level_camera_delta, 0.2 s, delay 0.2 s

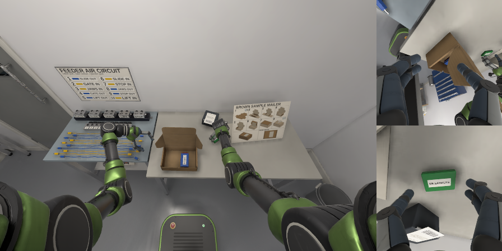R 221 887 588, -11 99 13, -76 0 -65, 103, tips 0 -60 145, 12 59 147, -12 59 147. L -265 767 445, 51 85 -14, 70 -32 64, 72, tips 0 45 146, 12 -44 147, -12 -44 147. Base. Head 0 52. Camera 1736, 0 79 61, 100 0 0

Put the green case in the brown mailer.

R502530502501499500501t500500500i500500500m500500500 L500500500500500500501t500500500i500500500m500500500 B500500500 E500500
